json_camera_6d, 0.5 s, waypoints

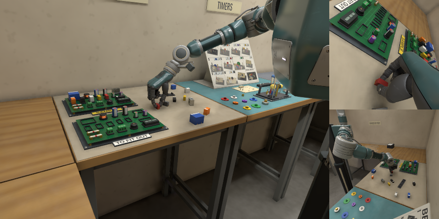R -30 -22 862, -6 92 38, -88 13 -46, 0, tips 14 35 124, 16 57 125, 7 44 71, -10 40 62, -21 39 56. Base. Camera 1178, 5 -92 -38
{"arm": {"position": [-0.030, -0.022, 0.862], "rotation": [0.469, 0.361, -0.806, -0.881, 0.129, -0.455], "gripper": 0.000, "thumb": [0.014, 0.035, 0.124], "index": [0.016, 0.057, 0.125], "middle": [0.007, 0.044, 0.071], "ring": [-0.010, 0.040, 0.062], "little": [-0.021, 0.039, 0.056]}, "base": [0.000, 0.000, 0.000]}

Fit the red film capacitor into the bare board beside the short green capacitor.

{"arm": {"position": [-0.068, -0.045, 0.782], "rotation": [0.458, 0.364, -0.811, -0.887, 0.133, -0.442], "gripper": 0.000, "thumb": [0.016, 0.048, 0.119], "index": [0.018, 0.045, 0.121], "middle": [0.007, 0.044, 0.066], "ring": [-0.010, 0.041, 0.057], "little": [-0.021, 0.040, 0.053]}, "base": [0.000, -0.001, 0.000]}
